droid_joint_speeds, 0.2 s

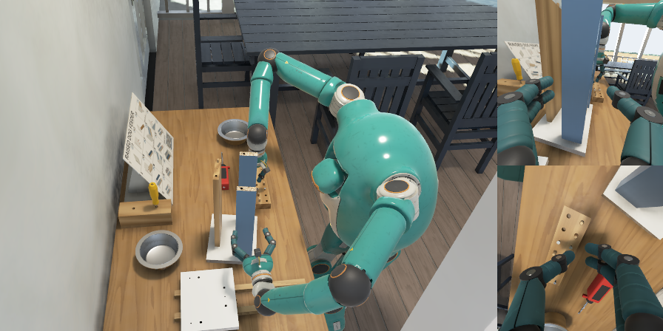R joints 100 67 -105 126 -94 61 -127, 351 -193 109, -2 0 -100, 90 43 -2, 15, tips 0 -17 145, 12 15 146, -12 15 146. L joints 87 71 -121 97 40 64 120, 421 141 209, 6 -100 2, -100 -6 3, 80, tips 0 49 145, 12 -48 147, -12 -47 146. Torso joints 477. Base. Camera 576 954 1283, -12 -72 -68, -99 13 4

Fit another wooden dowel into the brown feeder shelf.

[-0.07, -0.09, -0.05, 0.15, -0.32, -0.03, 0.17, 0.88, 0.000, 0.000, 0.000, 0.000, 0.000, 0.000, 0.000, 0.000, 0.000, 0.00, 0.00, 0.00, -0.01, 0.00, 0.01, 0.00, 0.36, 0.000, 0.000, 0.000, 0.000, 0.000, 0.000, 0.000, 0.000, 0.000, 0.000, 0.000, 0.000, 0.00]
